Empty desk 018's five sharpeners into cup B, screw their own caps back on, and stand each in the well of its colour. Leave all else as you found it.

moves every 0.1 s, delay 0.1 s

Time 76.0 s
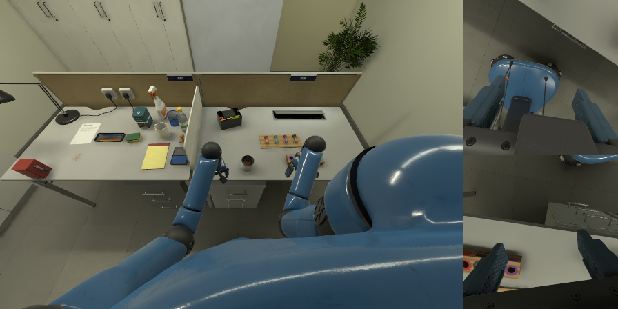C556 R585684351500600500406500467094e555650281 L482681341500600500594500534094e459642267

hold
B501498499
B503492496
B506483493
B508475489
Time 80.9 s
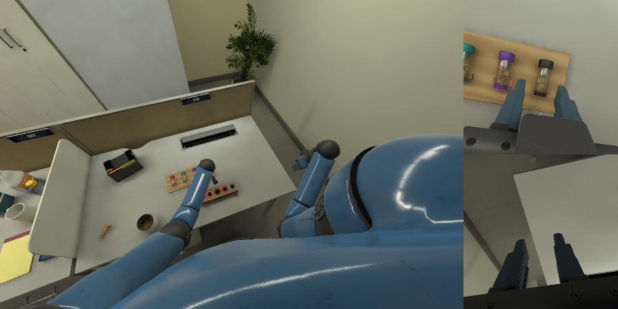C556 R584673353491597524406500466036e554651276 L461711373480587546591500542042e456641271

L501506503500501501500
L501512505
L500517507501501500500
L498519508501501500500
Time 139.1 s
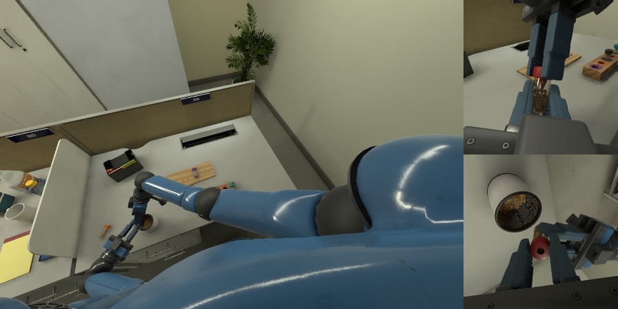C556 R394692295463581455536468412025e486621291 L392696293538511592590520460022e439651230

R500500500521454527500
R500499501521454526500
R500499500522454526500
R500499500522454527500
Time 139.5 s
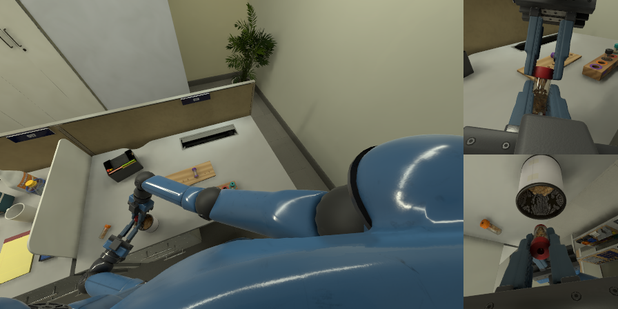C556 R394692295462581455589518458025e486621291 L392696293538511592590520460022e439651230

R500499500521453527500
R501499501521455525500
R501497502517464520500
R502495502513473515500
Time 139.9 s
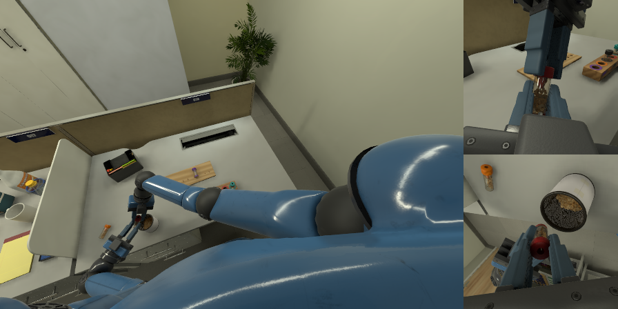C556 R394692295462581454578554531025e486622291 L392696293538511592590520460022e439651230

R504491505510480512500
R507489506507485509500 L501500499500500499500
R506488506503491505500 L502500499497500493500
R504490505501497501500 L504500499493498485500
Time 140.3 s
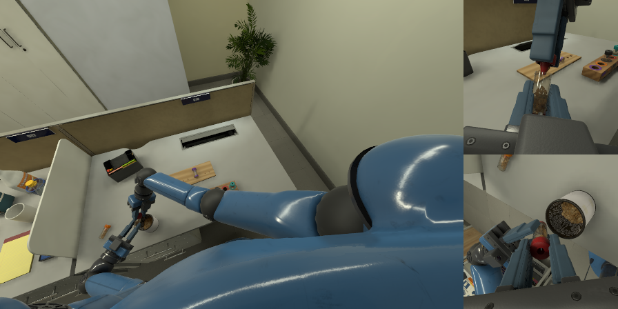C556 R396688297462580455556559558025e489625291 L392696293538510592590518460022e439651230

R503495503 L506500497488497472500
L509500495484496461500
L510502495482495457500
L510504496481494455500
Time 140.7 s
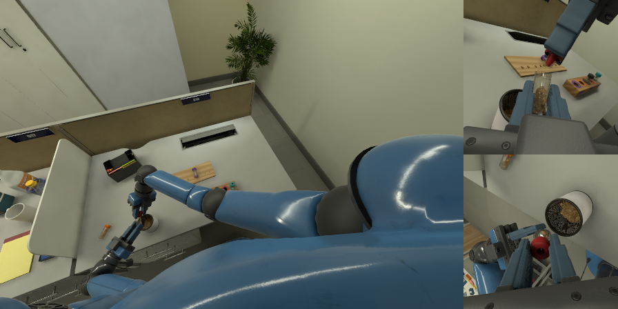C556 R397686298462581454555559559025e490625292 L395697291538511592588466467022e442652229

L509504496481494454500
L508504497481495453500
L506503498481495453500
L504503499480495454500
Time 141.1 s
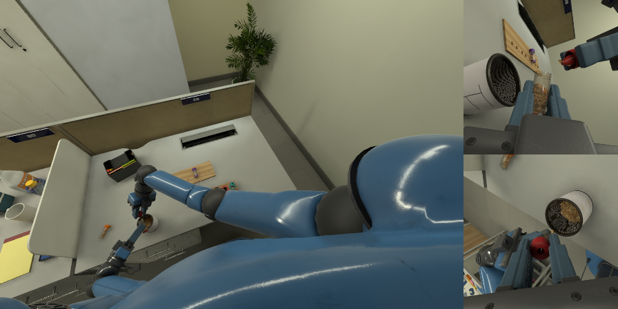C556 R397686298462581454555559559025e490625292 L399699290538511592544410492022e445652229

L502502500480495454500
L500501501481494454500
L498501502481494454500
L496500503481494454500
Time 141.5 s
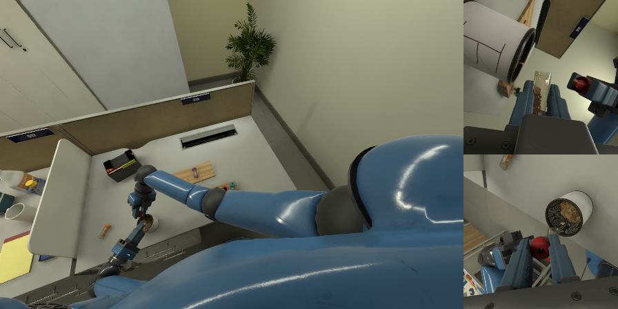C556 R397686298462581454555559559025e490625292 L399700290538511592474406522022e445652229

L495500503481495454500
L494500503482495457500
L495500502486496468500
L497500502491498480500
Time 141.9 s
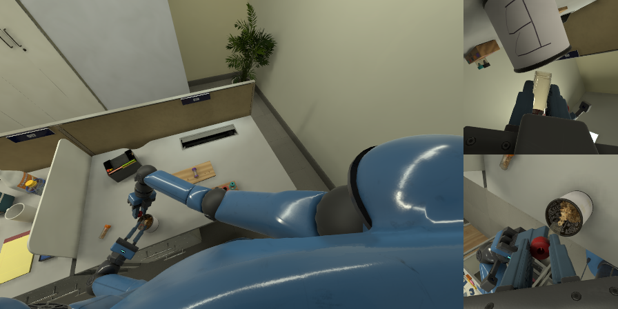C556 R397686298462581454555559559025e490625292 L397700291538511592422451538022e443652229

L499500501496499490500
hold
hold
hold
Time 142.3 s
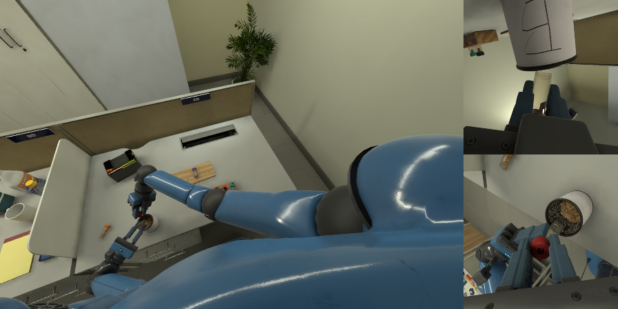C556 R397686298462581454555559559025e490625292 L397700292539511592416464540022e441652229

hold
hold
hold
hold
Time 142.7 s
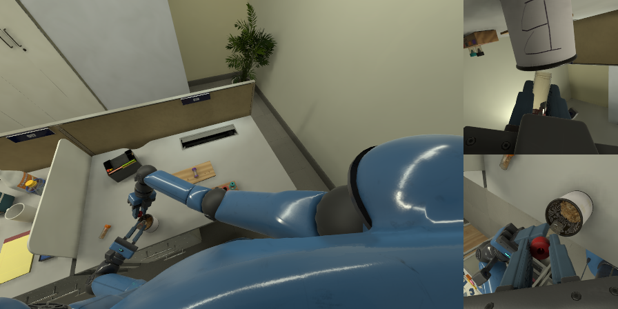C556 R397686298462581454555559559025e490625292 L397700292538511592416464540022e442652229

hold
L500499500501500501500
L501499499503501507500
L503499498506502515500
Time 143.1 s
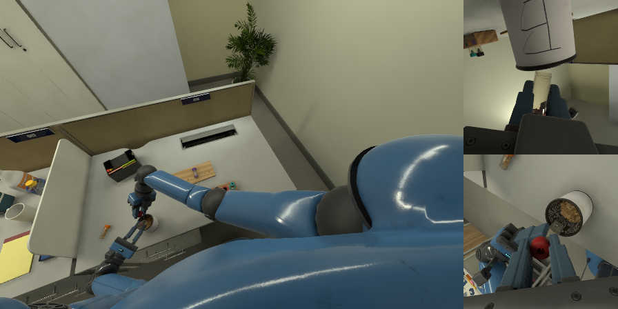C556 R397686298462581454555559559025e490625292 L397700292538511592417461539022e442652229

L505500498511503528500
L506500497516504539500
L506499497519505544500
L505499497520506546500
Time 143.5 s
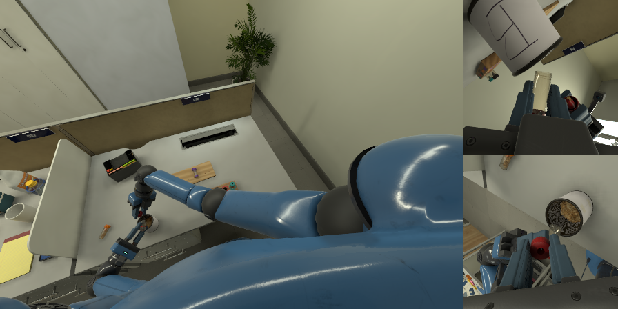C556 R397686298462581454555559559025e490625292 L399700291538511592447421531022e444652229

L502499498520506547500
L500498498520506548500
L499497499520506547500
L497497501520505547500
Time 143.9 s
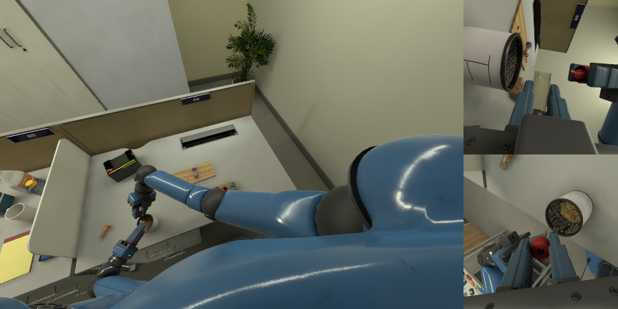C556 R397686298462581454555559559025e490625292 L399699290538511592518402504022e445652229

L494496502520505548500
L492495503519505547500
L492495504519505545500
R499500500 L492496505518505543500
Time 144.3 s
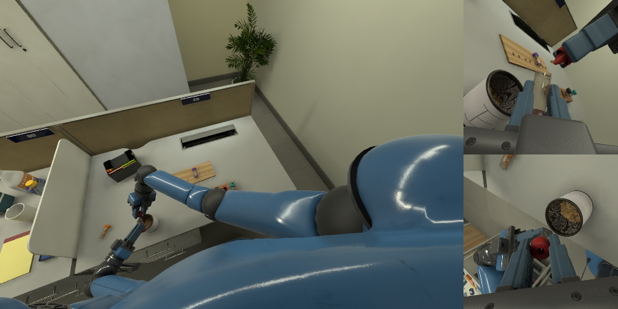C556 R397686298462581454555559559025e490625292 L397697291538511592577441475022e444652229

R496502499 L493498504513504533500
R494504498 L496499502508503521500
R497507495 L498499500504501510500
R500509493
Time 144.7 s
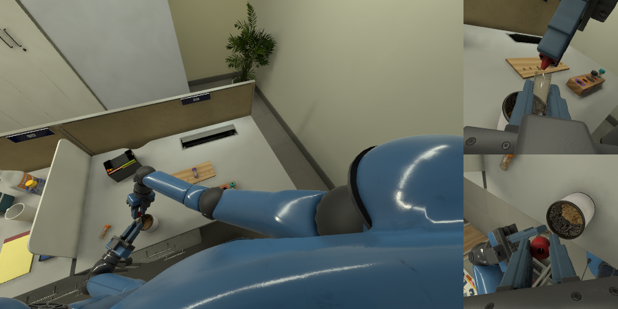C556 R395688298462581454555559559025e488623292 L394696292539511592592484463022e441652229

R501508494
R499504496
R497502499 L500500501501500501500
R495502501 L499500501502501503500
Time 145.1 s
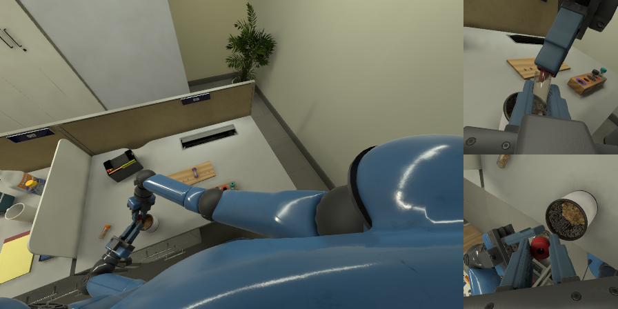C556 R395691295462581454555559559025e488624291 L394696292538511592592485464022e441652229

R496503500 L497500501505502511500
R497504498500501500500 L497500501508502519500
R498504497499504498500 L498499501508502520500
R499504497496510495500 L499499501507503517500
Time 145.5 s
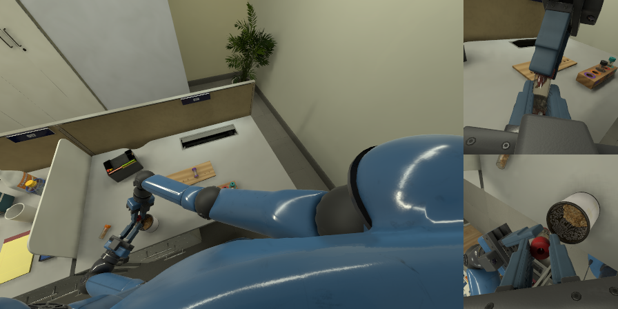C556 R394692295463581454556559558025e486621292 L393697293538511592592507461022e440651229

R500502498489525487500 L500499501504502510500
R501501499481539478500
R501501499478545474500
R500501499477546473500 L501499500
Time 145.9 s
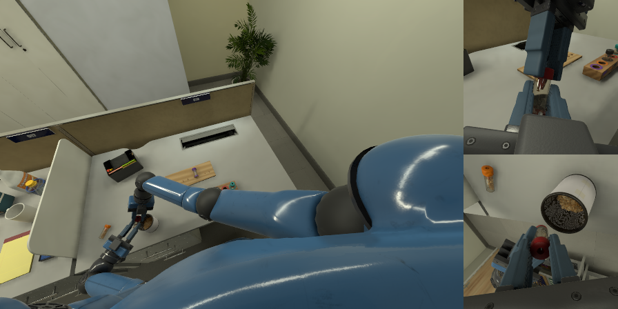C556 R393693295461580455586549514025e486622291 L392697293537512592590519461022e439651230

R500501499477546473500 L501499500502501500500
R500500499477546474500
R500500499477547474500
R500500499477547474500
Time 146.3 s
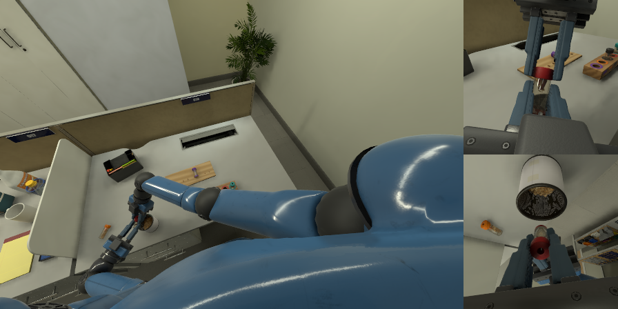C556 R393693295462581455581505441025e486621291 L392697293538512592590520460022e439651230

R500500499478547475500
R500500499478547475500
R500500499478547475500
R500500500478547475500
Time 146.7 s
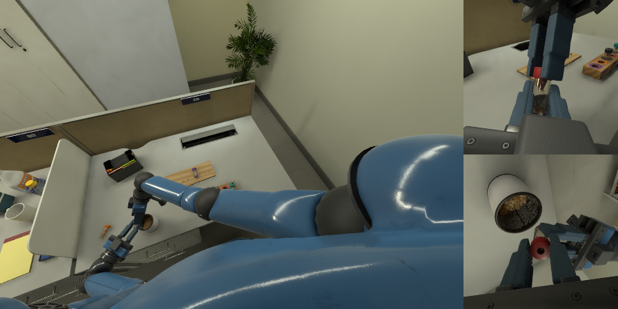C556 R393693294463581455516458411025e486621291 L392697293539511592589521460022e439651230

R499500500478547475500
R499500500479547475500
R499501500479547475500
R500501500479547475500
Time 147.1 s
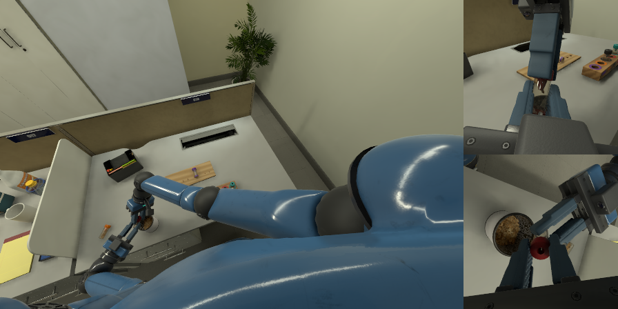C556 R393693294463581454440442446025e485620292 L392696293539510592589521460022e438651230

R500501500480547475500
R500501500480547474500
R499501500479547474500
R499501500479547474500
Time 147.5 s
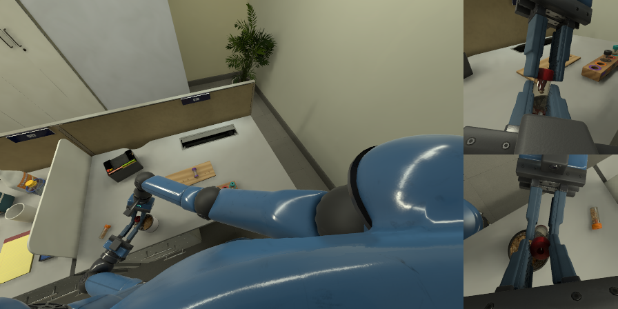C556 R393693294463580454407469520025e485621292 L392696293539510592589520460022e438651230

R500501500480546474500
R500500500480546473500
R500500500479548473500
R499500500479545475500
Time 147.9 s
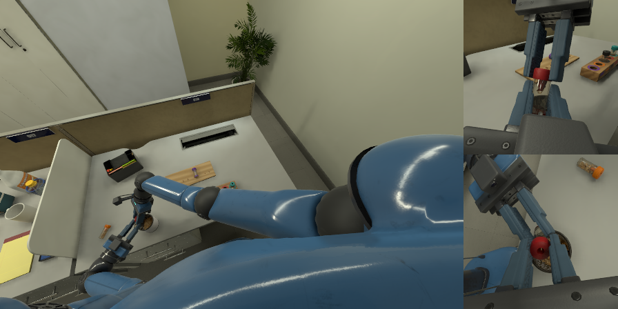C556 R393693295463581455441517579025e485621292 L392696293540510591589519459022e438651230

R500500499486528484500
R501500500495511493500
hold
hold
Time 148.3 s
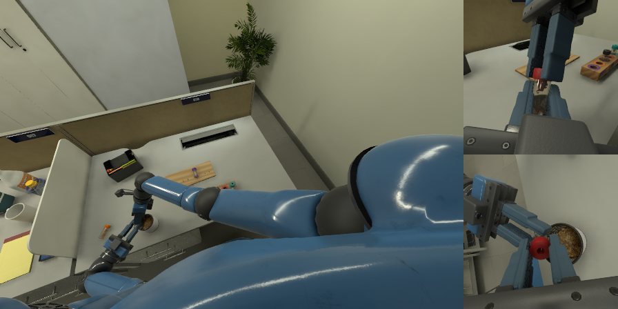C556 R393693294462581455474538589025e486621291 L392697293540511591589518459022e438651230

hold
R500500500490520488500
R500500500483536480500
R500500500487527485500
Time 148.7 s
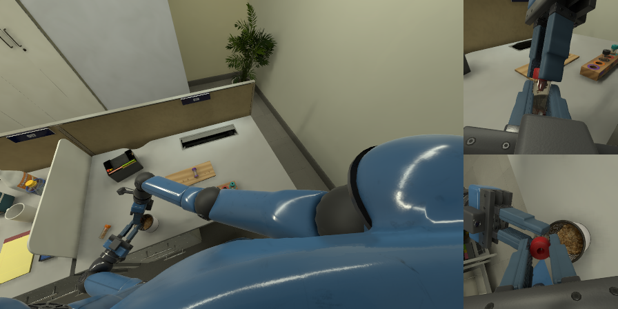C556 R393693294462581455495547588026e486621291 L392697293540511591589518458022e438651230

hold
hold
hold
hold
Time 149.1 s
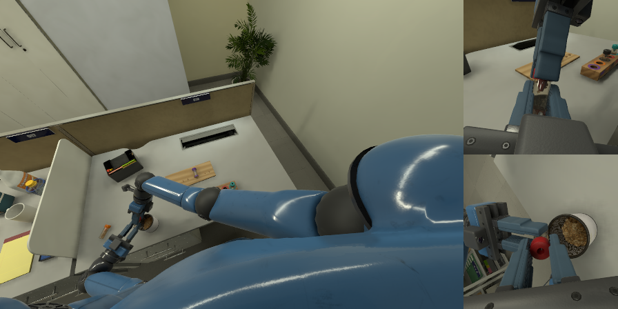C556 R393693294462580454512553584025e486621291 L392697293539511591589518459022e438651230

hold
hold
hold
hold
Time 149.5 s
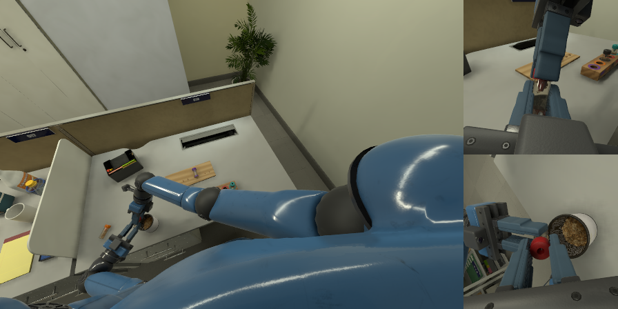C556 R393693294462580454512553584025e486621291 L392697293539511591589518459022e438651230

hold
hold
hold
hold
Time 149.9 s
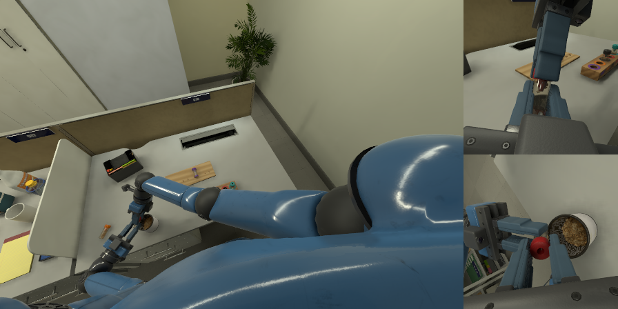C556 R393693294462580454512553584025e486621291 L392697293539511591589518459022e438651230

hold
L500499499501499501521
hold
hold
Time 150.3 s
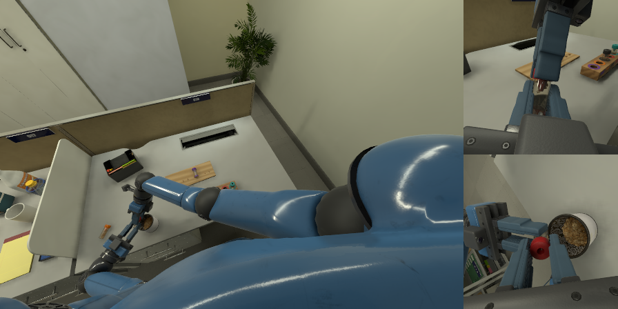C556 R393693294462580454513554583025e486621291 L392697293540512591589518459023e438651230

L500499500
R500499501 L500499500
R504498507 L498497494
R509495516501500499500 L497493489499500500500
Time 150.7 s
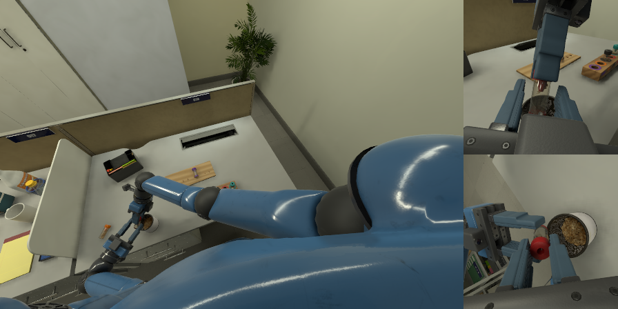C556 R393693295462580454514554583025e485621292 L392696293539511592590519460043e439651230

R518493529505502497500 L509488501492503495500
R528492540509503494500 L525485518483506490500
R539492546511505492500 L536490531477507488500
R545491548511506491500 L541497539474506487500
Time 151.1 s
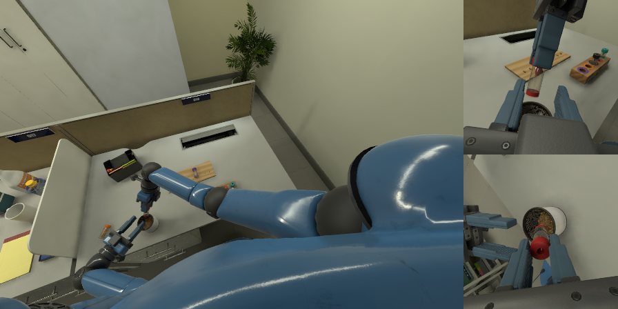C556 R403690309466587464520544587025e492626294 L398691296546523586588502453043e444652229

R549493546510506490500 L541503542471505489500
R550494543509506490500 L540507542468503491500
R553495538508507491500 L538509541465501494500
R556496534507507491500 L537510541464498497500
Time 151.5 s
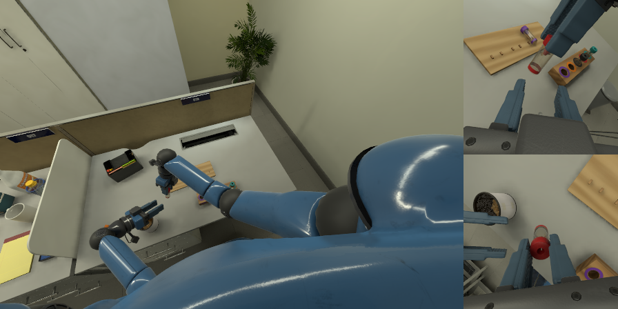C556 R425687329476595480534528590025e503634295 L416693315556551565583466455043e447652228

R560497529506506491500 L536512542464494503500
R563499523505506491500 L534513542465492508500
R564502517505507492500 L532513543469488514500
R565505512505507493500 L530514544474484519500
